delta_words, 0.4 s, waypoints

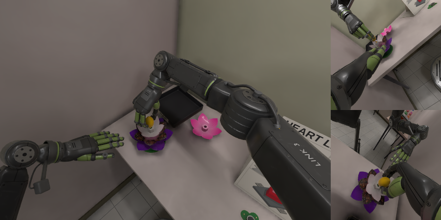R -59 490 375, 1 100 -1, -71 0 -70, 28, tips 15 26 124, 24 69 125, 7 69 125, -10 43 56, -22 41 51. L -235 547 243, 14 99 8, -82 16 -55, 30, tips 56 -104 74, 27 -144 96, 4 -154 102, -17 -145 97, -40 -123 85. Base. Head 7 49. Camera 1417, 0 75 66, 100 0 0

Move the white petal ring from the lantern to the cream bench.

R right 1 near 1 tipaway 0 close 15t501514496i499493498m500493498r500500500l501499501 L right 0 close 1t500500500i500500500m500500500r500500499l500500500 B500500500
